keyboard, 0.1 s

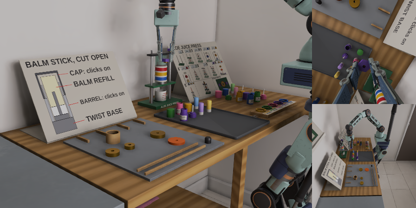R 42 183 1418, 0 100 -1, -100 0 5, 27. Base. Camera 441, 0 26 97, 100 -1 0

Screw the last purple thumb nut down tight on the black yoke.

> a5 r7 w15 q4 x5
